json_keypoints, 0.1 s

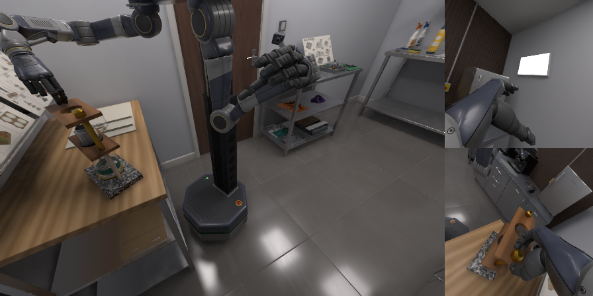R 503 -139 1180, 0 1 -100, -9 100 1, 32, tips 15 23 124, 24 70 125, 6 70 125, -10 41 66, -21 39 59. L 239 477 1281, 92 -28 -26, -38 -63 -67, 96, tips 15 12 123, 21 -106 124, 4 -106 125, -13 -107 122, -28 -104 102. Base. Camera 497 667 1385, -53 -58 -62, -71 70 -5
{"right": {"points": [502.8, -140.1, 1300.1, 505.5, -165.1, 1179.9, 501.0, -113.1, 1180.3], "thumb": [14.6, 23.1, 124.4], "index": [23.8, 69.9, 125.3], "middle": [5.9, 70.5, 125.3], "ring": [-10.2, 40.7, 65.6], "little": [-21.0, 39.3, 59.5]}, "left": {"points": [128.6, 510.7, 1311.5, 217.4, 440.1, 1241.6, 261.5, 513.6, 1319.8], "thumb": [15.0, 12.0, 123.1], "index": [21.1, -105.7, 124.2], "middle": [4.0, -106.2, 125.3], "ring": [-12.5, -106.9, 121.5], "little": [-28.1, -104.4, 102.2]}, "base": [0.0, 0.0, 0.000]}

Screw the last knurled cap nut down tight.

{"right": {"points": [503.1, -138.4, 1300.3, 516.3, -160.7, 1180.3, 490.5, -115.7, 1180.3], "thumb": [14.8, 22.9, 124.4], "index": [23.8, 69.8, 125.3], "middle": [5.8, 70.5, 125.3], "little": [-21.3, 39.3, 58.9]}, "left": {"points": [128.8, 510.9, 1311.5, 217.6, 440.4, 1241.4, 261.8, 513.8, 1319.6]}, "base": [-0.1, 0.0, 0.000]}
